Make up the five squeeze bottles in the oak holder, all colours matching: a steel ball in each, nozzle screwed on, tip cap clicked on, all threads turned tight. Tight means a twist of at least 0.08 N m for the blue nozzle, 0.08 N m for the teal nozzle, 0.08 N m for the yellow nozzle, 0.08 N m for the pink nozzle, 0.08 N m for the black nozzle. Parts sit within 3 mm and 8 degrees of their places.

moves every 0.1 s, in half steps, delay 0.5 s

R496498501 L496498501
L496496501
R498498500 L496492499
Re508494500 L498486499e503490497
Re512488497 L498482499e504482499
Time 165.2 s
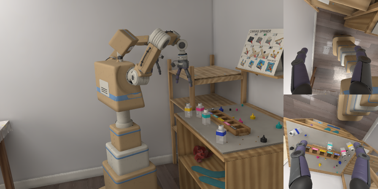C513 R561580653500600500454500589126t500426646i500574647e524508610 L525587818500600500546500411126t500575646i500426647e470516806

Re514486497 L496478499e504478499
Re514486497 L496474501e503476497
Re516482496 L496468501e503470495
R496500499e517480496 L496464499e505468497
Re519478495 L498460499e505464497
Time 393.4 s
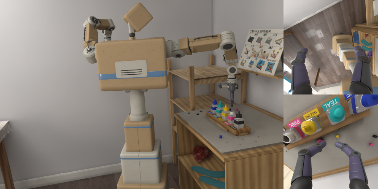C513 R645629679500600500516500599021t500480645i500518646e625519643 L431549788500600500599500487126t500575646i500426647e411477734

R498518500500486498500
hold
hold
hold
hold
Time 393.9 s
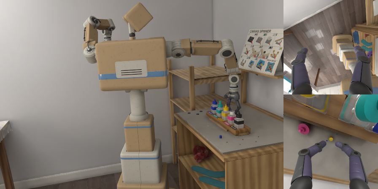C513 R650646685500600500450500586024t500479646i500520647e628531656 L431549788500600500599500487126t500575646i500426647e411477734

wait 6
R498512500
R498528500
R498532500
R498526498t500506500i500494500
R498514498
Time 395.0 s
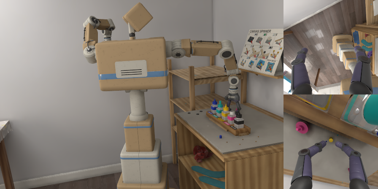C513 R650647685500600500447500585024t500479646i500520647e628533658 L431549788500600500599500487126t500575646i500426647e411477734

R496504497t500506500i500494500
Rt500506500i500494500
Rt500506500i500494500
Rt500501499i500498499
R498494500t500504498i500493497
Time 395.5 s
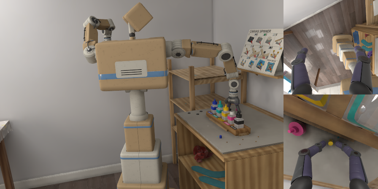C513 R650654685500600500447500585023t500480646i500520647e628538661 L431549788500600500599500487126t500575646i500426647e411477734

R498480498t500507496i500487494
R497458493t500510495i500484493
R490434486i500485494
R484414479t500510496
R472404466
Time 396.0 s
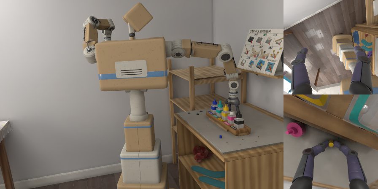C513 R650655685500600500447500585010t500487647i500514648e627538661 L431549788500600500599500487126t500575646i500426647e411477734

R461406456t500509497i500485494e485432428
R450414448e477438427
R441428445e472444432
R442444449
R451462458
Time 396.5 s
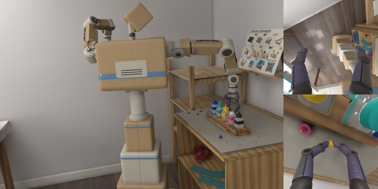C513 R649642683501600500447500585008t500488645i500512646e628528654 L431549788500600500599500487126t500575646i500426647e411477734

R465476471
R479486482
R488494490500500502500
R493498493
hold
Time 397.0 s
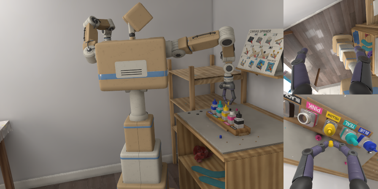C513 R637622670501600500447501585008t500488646i500512646e622511635 L431549788500600500599500487126t500575646i500426647e411477734

R498498498
hold
hold
hold
hold
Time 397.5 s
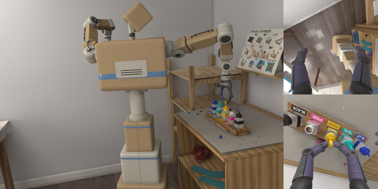C513 R631619666500600500447500585008t500488646i500512646e619508631 L431549788500600500599500487126t500575646i500426647e412477735

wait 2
R498498500
R498500500
R498502498
R498502498
R498504498
R496508499
R496510499
R498508498
hold
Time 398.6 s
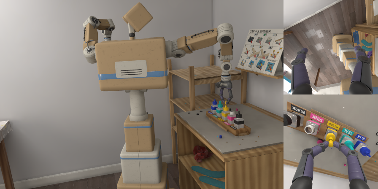C513 R631620666500600500447500585008t500488646i500512646e619508632 L431549788500600500599500487126t500575646i500426647e412477734

hold
hold
Rt500505498i500493497
R498494500t500501500i500499500
Rt500498500i500502500
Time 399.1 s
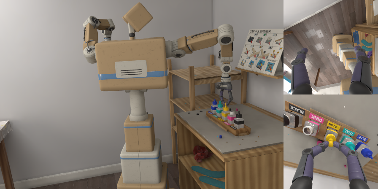C513 R631623666500600500447500585008t500488646i500512646e620510633 L431549788500600500599500487126t500575646i500426647e412477734

Rt500496500i500504500
R496488497t500495500i500504500
R496480497t500507498i500490497
R496476497t500522490i500469485
R498480498t500504500i500496500
R498488498t500500502i500501503
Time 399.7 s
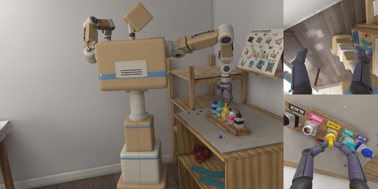C513 R632622666500600500447500585011t500486646i500514647e620510633 L431549788500600500599500487126t500575646i500426647e412477734

Ri500501503
R498500500t500503501i500498501
R498504500t500504500i500496500
R498508498t500514493i500479489
R498512498t500527483i500462472
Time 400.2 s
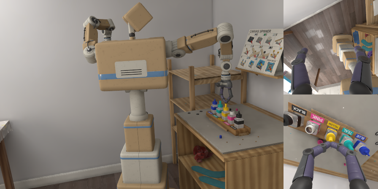C513 R631619666500600500447500585000t500492644i500506644e619507631 L431549788500600500599500487126t500575646i500426647e412477734

R498514498t500534474i500452457
R498516498t500534475
R498520498
R499522496
R499522496
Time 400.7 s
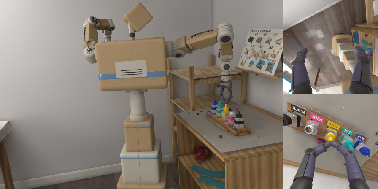C513 R631620666500600500447500585000t500493646i500507647e619508632 L431549788500600500599500487126t500575646i500426647e412477735

R502500498
hold
hold
hold
hold
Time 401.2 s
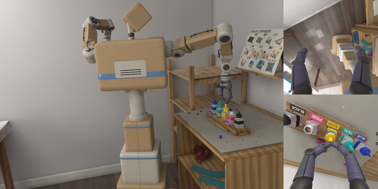C513 R631620666501600500447500585000t500494645i500507647e619508632 L430550788500600500599500487126t500575646i500426647e412477735

R498498500
hold
R498496498
R496498497
R494500497
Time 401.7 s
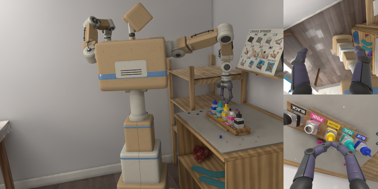C513 R632620666500600500447500585000t500494645i500507647e619508632 L431549788500600500599500487126t500575646i500426647e412477735

R494498497t500530479i500455463
R496494497t500515490i500473482
R498490498t500496499i500500497
R498486498t500488501i500511500
R498488500t500487501i500513500
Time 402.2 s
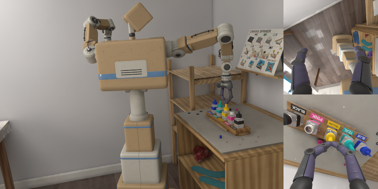C513 R632620666500600500447500585000t500494645i500507647e619508632 L431549788500600500599500487126t500575646i500426647e412477734

Rt500491501
R496496497i500505500
hold
Rt500501500
hold
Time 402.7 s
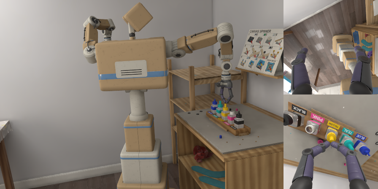C513 R632619666500600500447500585007t500487645i500510646e619507631 L431549788500600500599500487126t500575646i500426647e412477735

hold
R496506497
R497514495
R496518497
R498518498t500504500i500496500
R498512498
Rt500504500
Rt500504500i500496500
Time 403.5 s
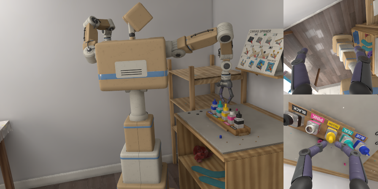C513 R631619666500600500447500585020t500482646i500518646e619507631 L431549788500600500599500487126t500575646i500426647e412477734

Rt500504500i500496500
Rt500499500i500500501
Rt500503499i500495498
R498494500t500506497i500489495
R498492500t500510496i500485493
